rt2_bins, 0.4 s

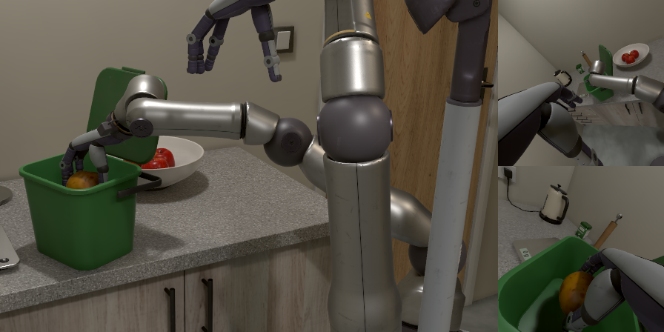R 715 26 148, 8 13 -99, 100 -7 7, 82, tips 16 0 138, 27 96 138, 6 100 138, -16 95 134. L 295 126 468, 0 0 -100, -100 0 0, 106, tips 17 12 136, 28 -115 137, 5 -116 138, -18 -116 134. Camera -217 1059 685, 44 -83 -34, -88 -47 2

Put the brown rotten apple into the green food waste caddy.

0 128 134 75 131 148 133 93 129 129 128 128 128 128 128 128 128 128 128 128 128 128 128 128 128 128 0 128 128 128 128 128 128 128 128 128 128 128 128
